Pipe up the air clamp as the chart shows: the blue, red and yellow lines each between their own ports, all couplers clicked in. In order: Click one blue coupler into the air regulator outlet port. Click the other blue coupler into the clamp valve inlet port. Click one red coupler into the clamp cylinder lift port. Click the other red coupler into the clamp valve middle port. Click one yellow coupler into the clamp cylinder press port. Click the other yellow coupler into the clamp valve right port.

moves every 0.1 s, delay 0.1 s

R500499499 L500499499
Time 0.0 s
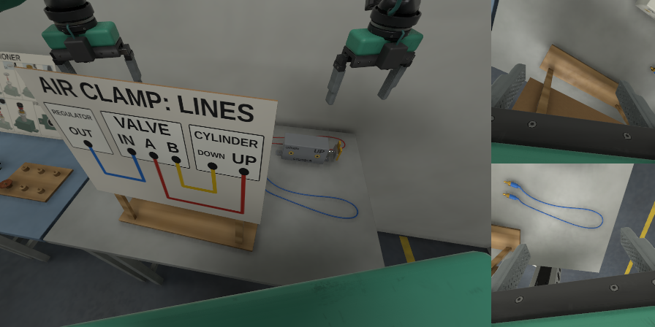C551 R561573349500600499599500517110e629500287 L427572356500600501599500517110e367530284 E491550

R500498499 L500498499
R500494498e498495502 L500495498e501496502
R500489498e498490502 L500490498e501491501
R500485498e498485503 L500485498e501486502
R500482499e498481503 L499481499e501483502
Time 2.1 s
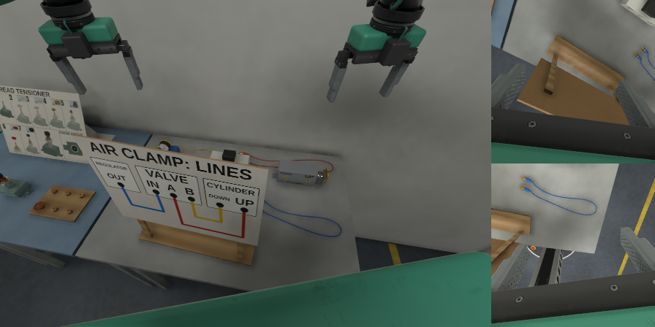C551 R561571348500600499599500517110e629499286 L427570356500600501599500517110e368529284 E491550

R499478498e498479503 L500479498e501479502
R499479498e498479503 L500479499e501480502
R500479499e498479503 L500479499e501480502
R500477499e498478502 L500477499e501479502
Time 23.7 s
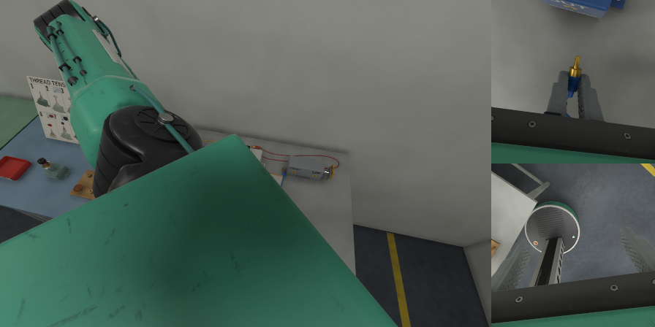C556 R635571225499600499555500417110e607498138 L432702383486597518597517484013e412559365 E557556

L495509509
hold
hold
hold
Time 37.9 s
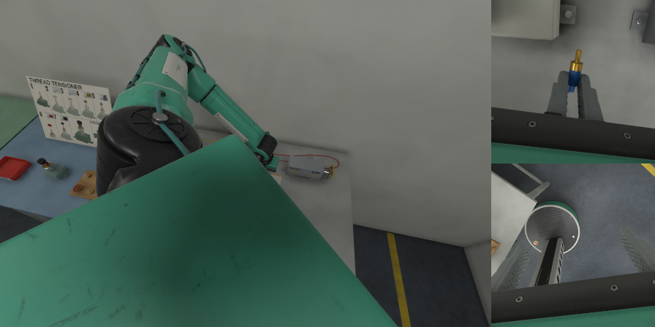C556 R635571225499600499555500417110e606498138 L516700370505599516595500470012e449581380 E557556

L438502500499495501500
L442504500499495499500
L457509505499497499500
L476512509499498499500
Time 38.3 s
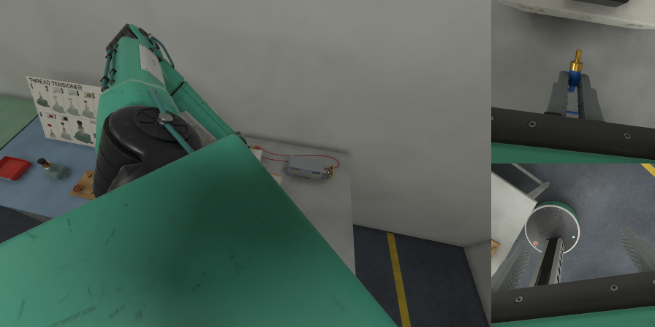C556 R635571225499600499555500417110e607498138 L490701370503599516597501476012e431574375 E557556

L490509507500499500500
hold
hold
hold
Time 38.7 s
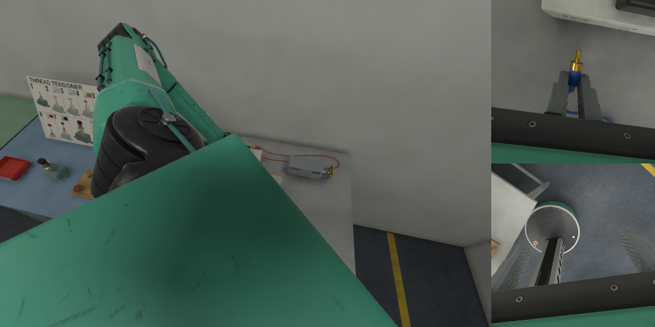C556 R635571225499600499555500417110e607498138 L484705373503599515598500478012e430574374 E557556

hold
hold
L499500504
L498501510
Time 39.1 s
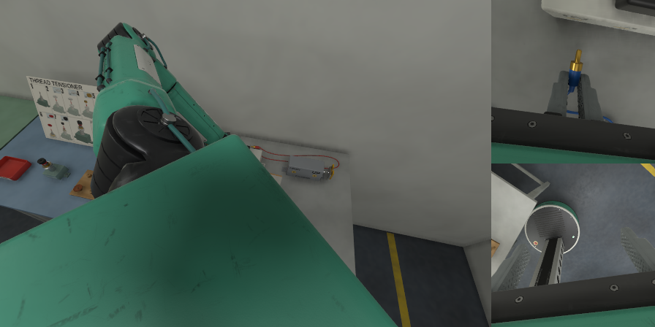C556 R635571225499600499555500417110e607498138 L484705373503599515598500478012e430574375 E557556

L498501512
L497501511
L498502508
L499503505
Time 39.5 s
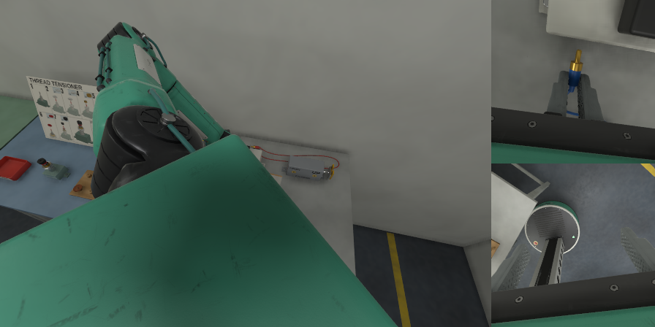C556 R635571225499600499555500417110e607498138 L483706378503599515598500478012e429573374 E557556

L500503504
L500503504
L500501503
L500499502
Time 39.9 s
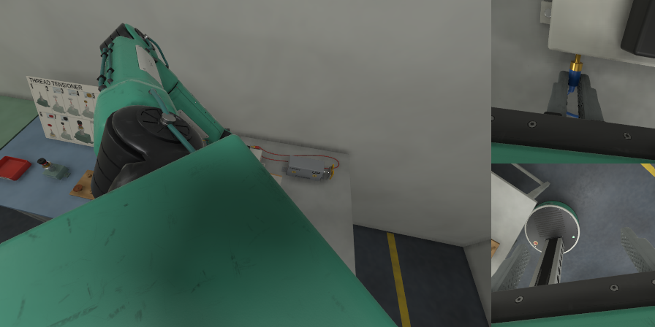C556 R635571225499600499555500417110e607498138 L483707381503599515598500478012e431574375 E557556

L500498502
L501499502501500499500
L501499502
hold
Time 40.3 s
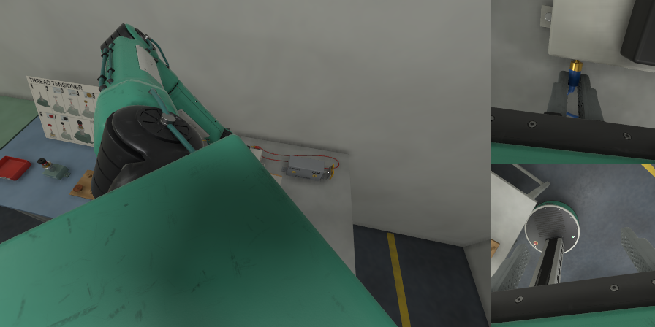C556 R635571225499600499555500417110e607498138 L483707382503599515598500478012e431574375 E557556

hold
L501499504
L501499507
L501499509
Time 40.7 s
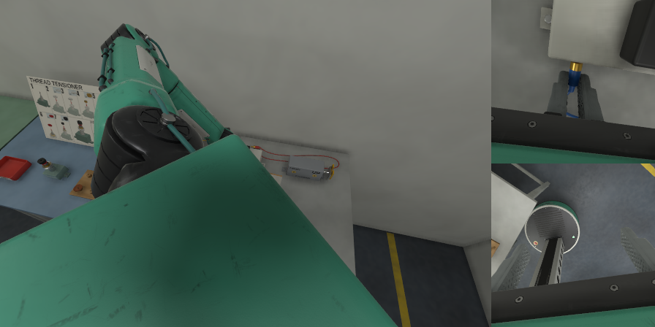C556 R635571225499600499555500417110e607498138 L483707383504599515598500478012e431574375 E557556

L502499509
L502500510
L502500510
hold
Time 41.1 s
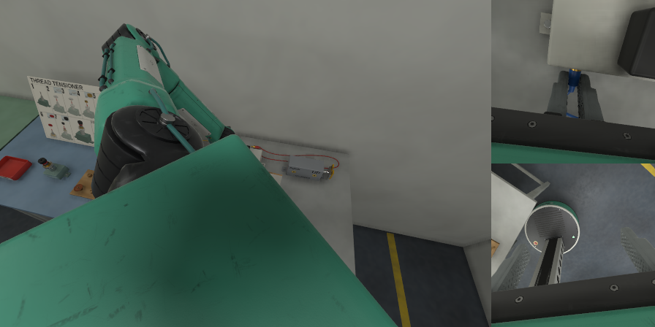C556 R635571225499600499555500417110e607498139 L483707385503599514598500478012e432575376 E557556

L501500507
hold
hold
L500500503
L500499500
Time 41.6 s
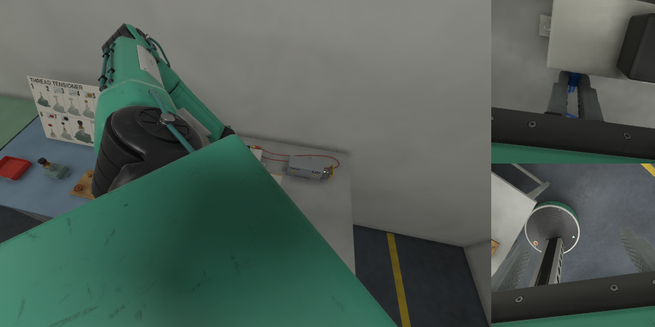C556 R635571225499600499555500417110e607498139 L483707385503599514598500478012e432574376 E557556

L499499499
L499499497
hold
hold
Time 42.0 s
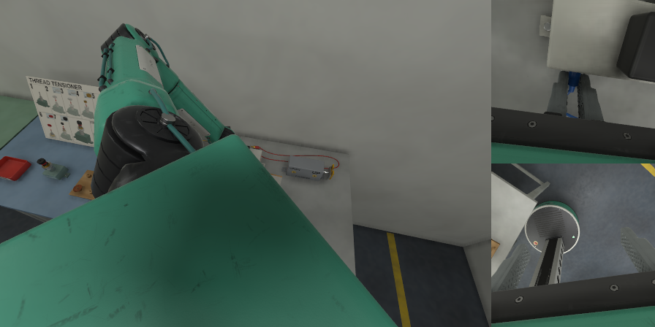C556 R635571225499600499555500417110e607498138 L483707384504599515598500478012e431574375 E557556

L499499497500500500518
hold
hold
hold
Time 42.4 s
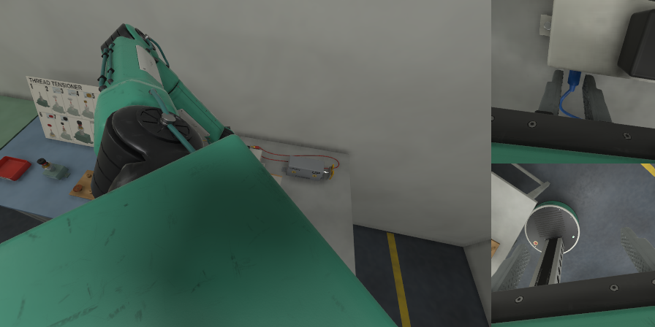C556 R635571225499600499555500417110e607498138 L483708384504599516598500478031e431574375 E557556

L500497499
L500486497500498500500
L500472495500495500500
L502461494501486500500
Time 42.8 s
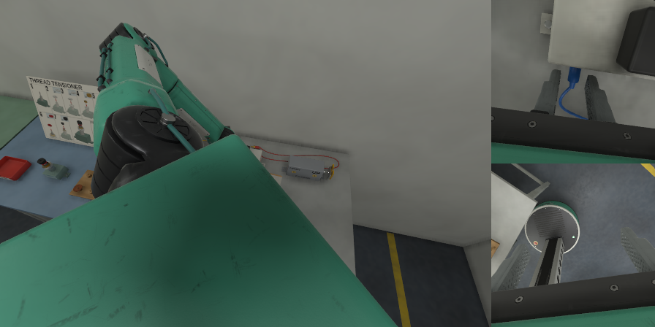C556 R635571225499600499555500417110e607498138 L483705383504599515598500479030e429573374 E557556

L505458494501478500500
L508465498501473499500
L512474506501470500500
L517482518500469500500
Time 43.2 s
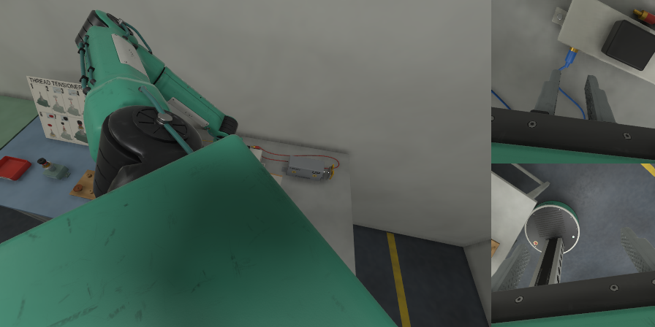C556 R635571225499600499555500417110e607498138 L485689382500599517600499509030e422566372 E557556

L522486530500470500500
L525491539499470501500e525508512
L527497544499470501500e533510514
L529506541500471500500
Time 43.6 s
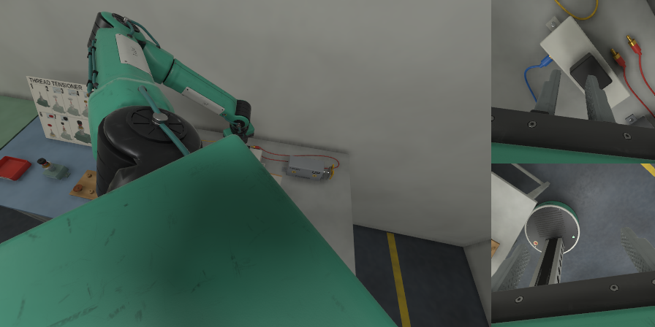C556 R635571225499600499555500417110e607498138 L494683394491599514585500552030e428568375 E557556

L528517534500470500500
L527527525500470500500
L525534518500471500500
L520533511501476499500
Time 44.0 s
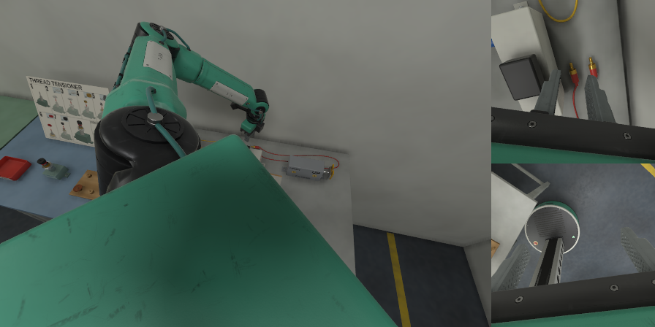C556 R635571225499600499555500417110e607498138 L506690409486599508553501585030e446576380 E557556

L515528505501482499500
L507516501501490500500
hold
hold
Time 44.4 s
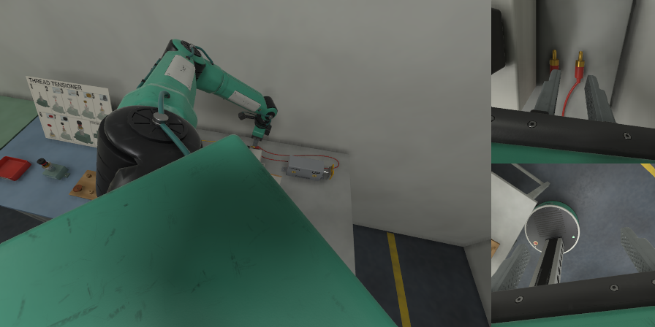C556 R635571225499600499555500417110e606498137 L513702413485599504528501596030e458585380 E557556

L499499498
hold
hold
L502508502500497500500
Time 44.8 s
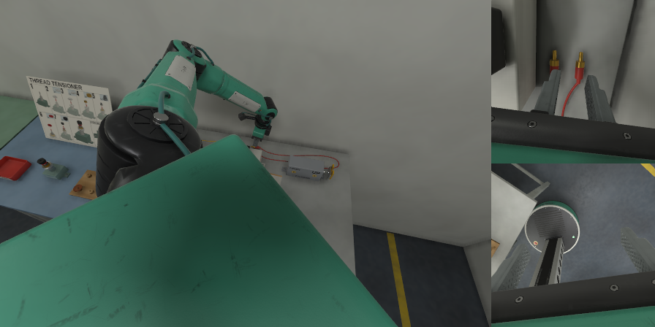C556 R635571225499600499555500417110e606498138 L513702413485599504528500596030e458585380 E557556

L504517505500493500500
L504522505500493499500
L503523504501495499500
L501519502501498500500
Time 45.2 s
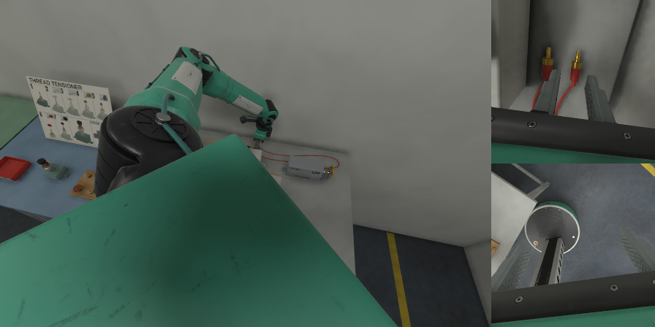C556 R635571225499600499555500417110e606498137 L515708415485599503520501598030e463590379 E557556

L500514500
L499507499
hold
hold
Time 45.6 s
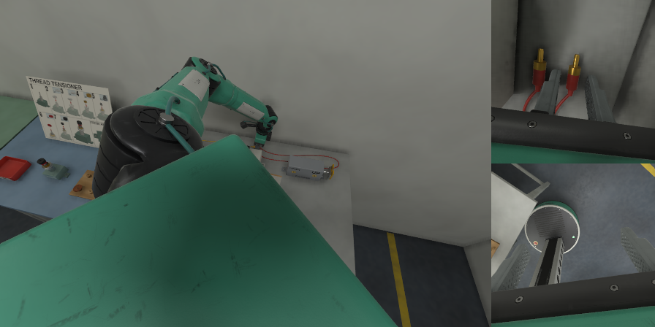C556 R635571225499600499555500417110e606498137 L515715415485599503519500598030e467595378 E557556

hold
L499499499500500500470
hold
hold
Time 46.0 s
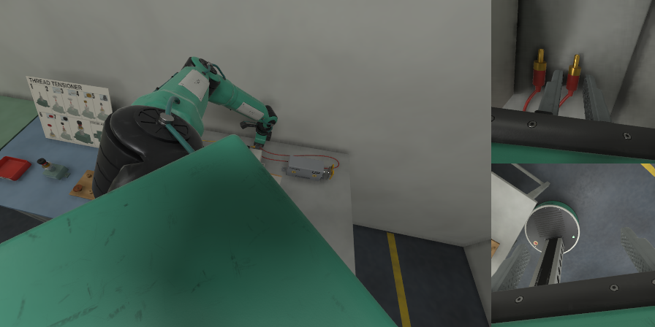C556 R635571225499600499555500417110e606498137 L515715415485599503519500598015e467595378 E557556

hold
hold
hold
L502484497500502500500e499489504
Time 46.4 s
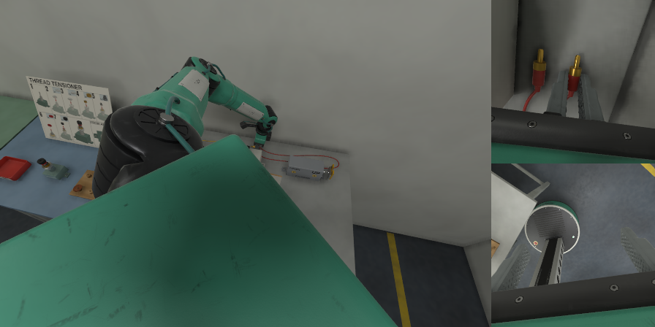C556 R635571225499600499555500417110e606498137 L515715415485599503519500598013e467595378 E557556

L506469493500505500500
L515459485500513500500
L524457474500521501500
L529459464500526501500
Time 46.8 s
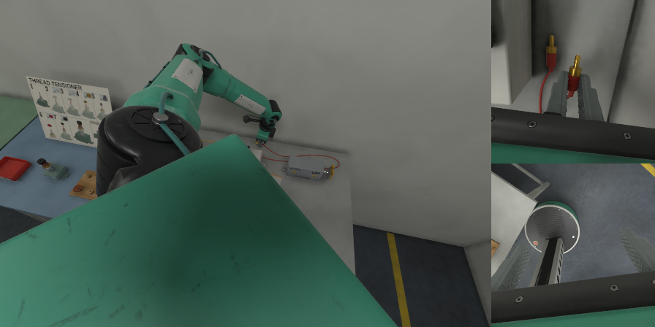C556 R635571225499600499555500417110e606498137 L520702411486599505533500595013e463588380 E557556

L530465457500528500500
L528473452500528499500
L527480449500527499500
L532490449500527499500e523501501
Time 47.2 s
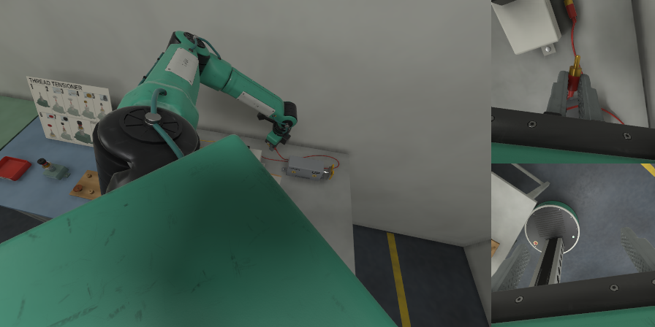C556 R635571225499600499555500417110e606498138 L532689393489599512568499573013e461581382 E557556

L537499452500528500500e535506500
L542506454500529500500e542510498
L543511456500529501500
L544514458500529501500
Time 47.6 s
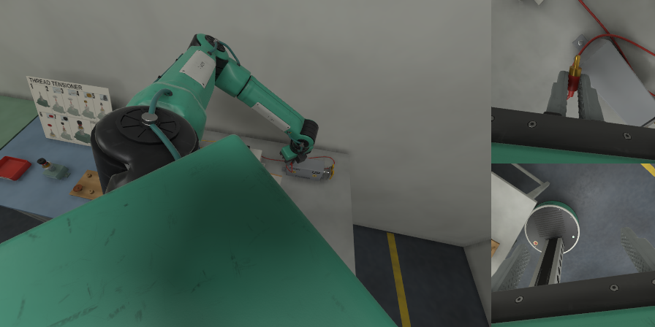C556 R635571225499600499555500417110e606498138 L549689372495599515592499538013e474582382 E557556

L544516460500529500500
L543520463499530500500
L539524469499528500500
L529524484499521500500
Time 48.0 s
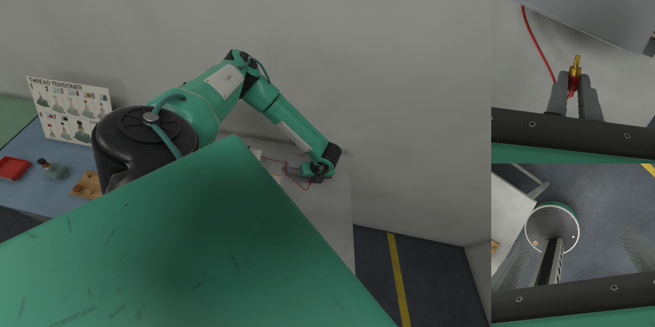C556 R635571225499600499555500417110e606498138 L569698356500599516600500495013e494590377 E557556

L519521497500512500500
L508513502500505499500
hold
hold
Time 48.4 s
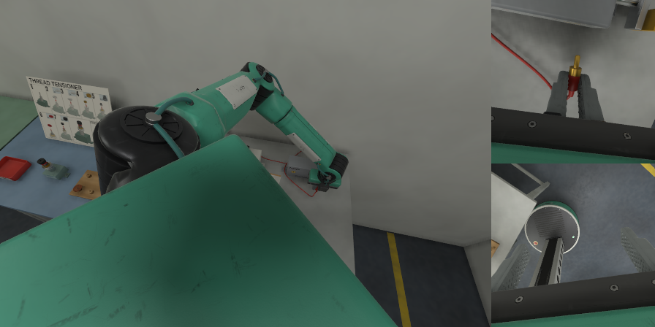C556 R634571225499600499555500417110e606498138 L576705354503599515598500479013e503595372 E557556

L499498500500500500500
hold
hold
hold
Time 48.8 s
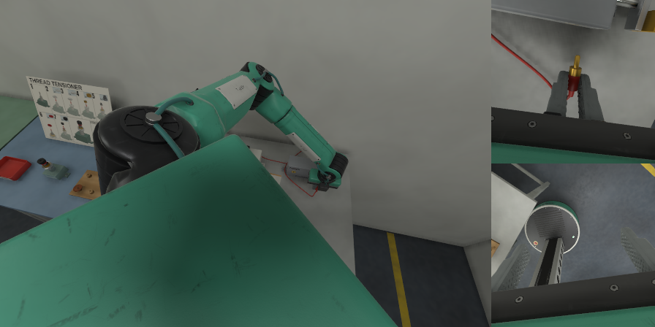C556 R635571225499600499555500417110e606498138 L576705354503599515598500478013e504595372 E557556

hold
L498499500
L498499501
hold
hold
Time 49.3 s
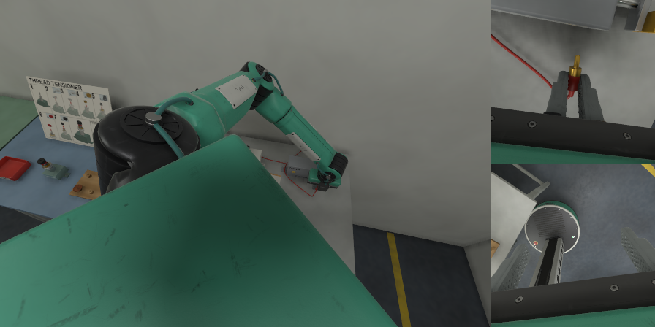C556 R635571225499600499555500417110e606498138 L576705355503599515598500479013e503595372 E557556

hold
L498499505
L497499510
L496499513
